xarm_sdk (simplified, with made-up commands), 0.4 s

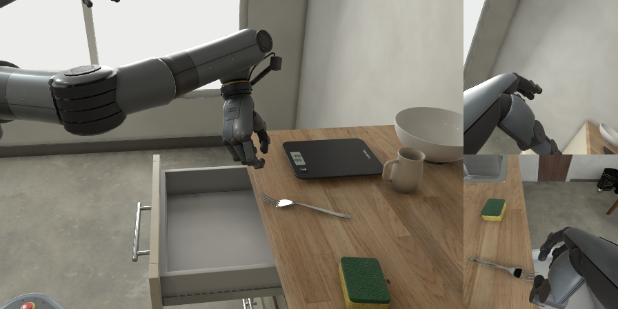R 405 -623 1009, 30 -37 -88, -94 -26 -22, 13, tips 17 26 108, 26 67 109, 6 44 75, -13 40 67. L 583 68 1212, 18 -92 -36, -98 -13 -17, 96, tips 17 13 122, 29 -106 124, 6 -107 125, -18 -107 121. Camera -255 -1038 1487, 69 51 -52, 61 -79 2
right.set_servo_cartesian([405.2, -622.6, 1009.4, -166.1, -25.3, -80.6])
right.set_gripper_position(116)
right.move_thumb(17.4, 25.7, 108.0)
right.move_index(25.8, 67.0, 108.9)
right.move_middle(5.6, 43.7, 75.2)
right.move_ring(-13.1, 39.7, 66.5)
left.set_servo_cartesian([582.8, 68.1, 1211.9, -154.8, -66.8, -106.0])
left.set_gripper_position(850)
left.move_thumb(16.8, 12.6, 122.0)
left.move_index(29.1, -105.9, 123.5)
left.move_middle(5.6, -106.9, 124.6)
left.move_ring(-18.0, -107.0, 121.0)

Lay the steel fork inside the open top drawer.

right.set_servo_cartesian([401.4, -634.5, 993.9, -173.5, -21.9, -88.1])
right.set_gripper_position(111)
right.move_thumb(17.3, 25.8, 108.0)
right.move_index(25.8, 67.8, 109.1)
right.move_middle(5.6, 44.3, 74.7)
right.move_ring(-13.1, 39.6, 66.5)
left.set_servo_cartesian([582.6, 67.5, 1212.0, -154.8, -66.8, -106.0])
